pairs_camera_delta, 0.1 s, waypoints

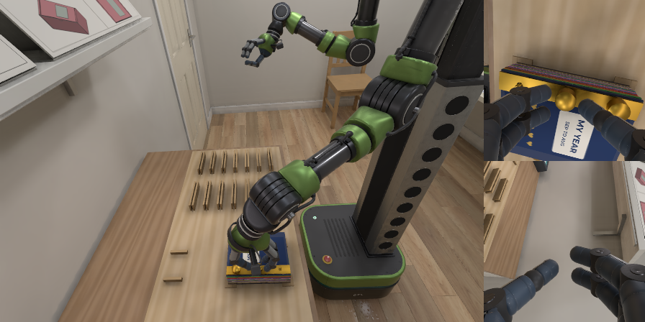R 21 -401 948, -68 63 -38, -22 -67 -71, 11, tips 0 -14 145, 12 14 147, -12 14 147. L 38 252 594, 20 76 62, -98 20 7, 26, tips 0 22 145, 12 -21 147, -12 -20 147. Base. Camera 1452, -7 -78 -62

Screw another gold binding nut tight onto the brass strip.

R: position x=+0 y=+1 z=+0 rotation rx=+0.1 ry=-0.5 rz=-0.3 thumb thumb_x=+0 thumb_y=+0 thumb_z=+0 index index_x=+0 index_y=+0 index_z=+0 middle middle_x=+0 middle_y=-1 middle_z=+0 | L: position x=+0 y=+5 z=+2 rotation rx=-1.7 ry=-10.0 rz=-7.4 grip=+1 thumb thumb_x=+0 thumb_y=+0 thumb_z=+0 index index_x=+0 index_y=-1 index_z=+0 middle middle_x=+0 middle_y=-1 middle_z=+0 | base forward=+0 left=+0 turn_left=+0.0
